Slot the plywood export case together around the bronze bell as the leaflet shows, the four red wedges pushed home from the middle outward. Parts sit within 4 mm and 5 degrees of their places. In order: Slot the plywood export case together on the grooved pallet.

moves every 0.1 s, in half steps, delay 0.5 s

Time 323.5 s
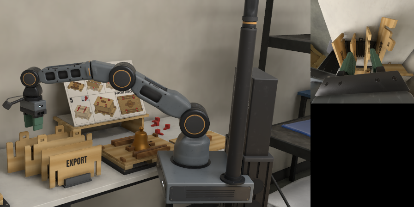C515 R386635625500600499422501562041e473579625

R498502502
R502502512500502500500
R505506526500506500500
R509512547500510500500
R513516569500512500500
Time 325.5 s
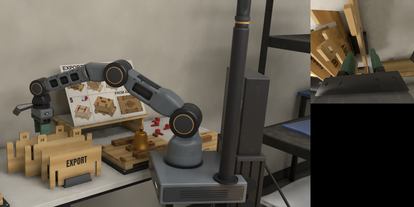C515 R388652658500600499437501578041e467579638

R500522500
R500534500502500500500
R500536500502500500484
R500534500
R500526500
R500516500
hold
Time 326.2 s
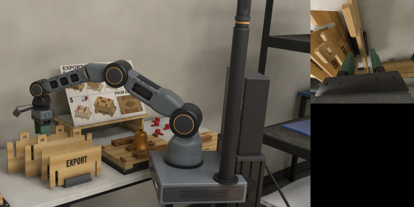C515 R388654658500600500438500578039e467580639

hold
R500498500500500500477
hold
hold
hold
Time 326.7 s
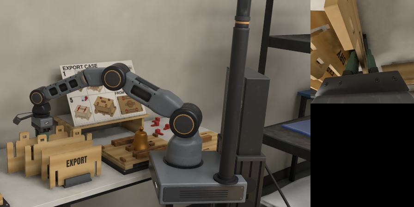C515 R388661658500600500438500578023e465583639

hold
hold
hold
hold
R500486500
R500468502
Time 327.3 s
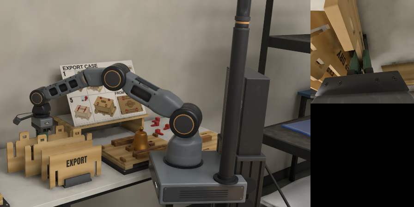C515 R388661658500600500438500578009e465583639

R502446502
R507436505
R530432519
R558438538
R581458554
R593482562
R597496563
